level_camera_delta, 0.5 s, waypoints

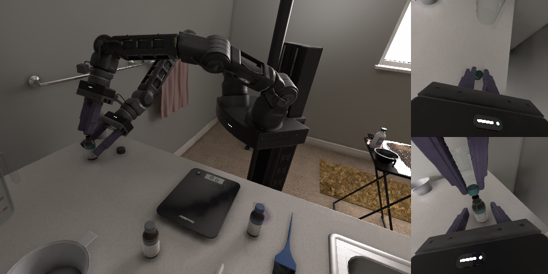R -351 414 619, -49 44 -75, -84 0 55, 61. L -354 340 616, -22 88 -43, -89 0 46, 21. Camera 456, 4 48 88, 100 -8 0

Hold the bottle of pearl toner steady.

R495504494499500501460 L501499499500500500479
